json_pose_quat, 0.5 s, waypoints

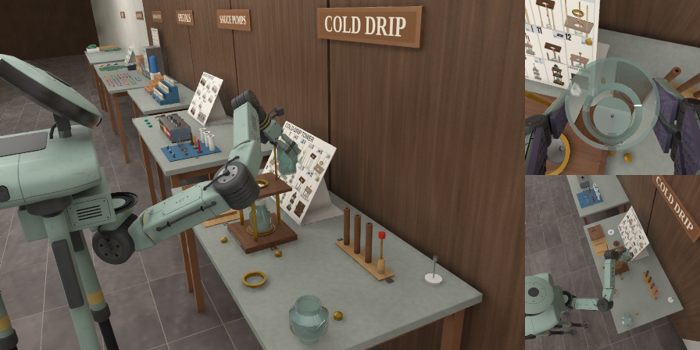R 821 179 360, 61 13 -78, 21 -98 0, 73. Base. Camera 211 -1113 854, 34 86 -38, 92 -39 -7
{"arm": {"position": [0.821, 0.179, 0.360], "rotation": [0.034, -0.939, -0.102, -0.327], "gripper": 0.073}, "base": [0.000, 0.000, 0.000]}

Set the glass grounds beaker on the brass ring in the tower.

{"arm": {"position": [0.823, 0.178, 0.359], "rotation": [0.034, -0.939, -0.102, -0.326], "gripper": 0.065}, "base": [-0.046, 0.023, 0.002]}
